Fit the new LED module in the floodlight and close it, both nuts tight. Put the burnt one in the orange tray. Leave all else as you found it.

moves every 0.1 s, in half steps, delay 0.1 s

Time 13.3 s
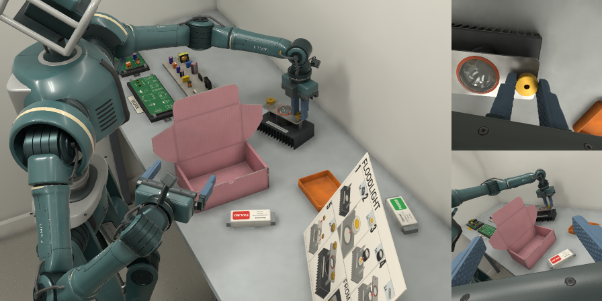C538 R464720515531512594594512468110e395766476 L537795664500600500568500427026e465732687

L500500502500388504500
L500500502500388504500
L500500502500388502500
L500500502500388504500
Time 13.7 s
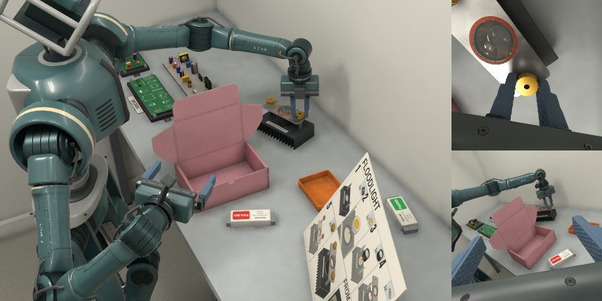C538 R464720515531512594594512468110e395766476 L537795663500600500600500499026e465733686

L500500502500388504500
L500500502498396504500
L500500502498434502500
L500500500500474502500
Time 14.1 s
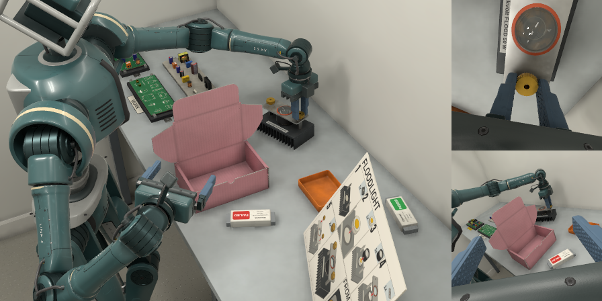C538 R464720515531512594594512468110e395766476 L537795664501600500571499571026e465734686

hold
hold
L500500502498502500510
L500500502498502500509
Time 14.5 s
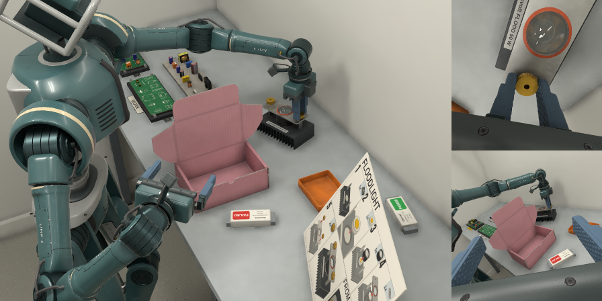C538 R464720515531512594594512468110e395766476 L537795663500600501562499578026e465734686

hold
hold
L500500498500508500500
L500500498500546500500
